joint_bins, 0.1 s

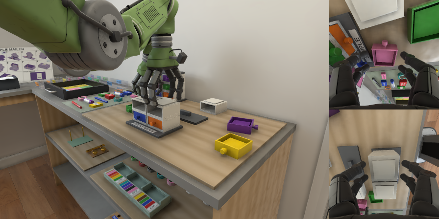R joints -24 -28 77 63 58 -146 -96, 420 -46 114, 0 0 -100, -100 2 0, 81, tips 18 -49 147, 18 48 147, -18 48 147, -18 -49 147. L joints -6 20 9 82 112 136 116, 571 220 63, 9 28 -96, -97 23 -2, 72, tips 18 44 147, 18 -44 147, -18 -44 147, -18 44 147. Torso joints 710. Base. Camera 9 -479 275, 66 69 -32, 72 -70 -2

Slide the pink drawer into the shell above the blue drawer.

135 128 132 128 133 123 121 156 128 131 128 128 125 128 128 126 128 128 131 128 129 129 124 126 135 119 135 140 128 125 128 128 131 128 128 131 128 128 125 128 128 128 128 128
